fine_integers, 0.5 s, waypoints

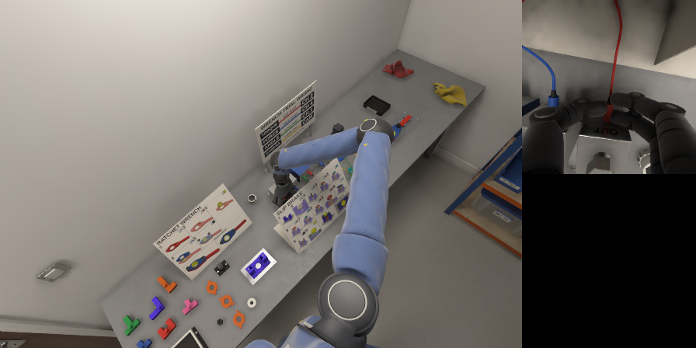R 557 -642 839, 0 0 -100, 12 99 0, 3, tips 0 -14 157, 15 11 158, -15 13 160. Base. Camera 105 -117 2245, 40 -35 -85, -81 -57 -14
55727,-64209,83945,-1948,-31330,51,350,0,-1417,15744,1517,1080,15832,-1517,1284,16037,0,0,0

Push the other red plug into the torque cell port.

57216,-64517,84180,-1712,-31885,205,0,0,140,14731,1517,-165,15145,-1517,-270,15112,5,0,1
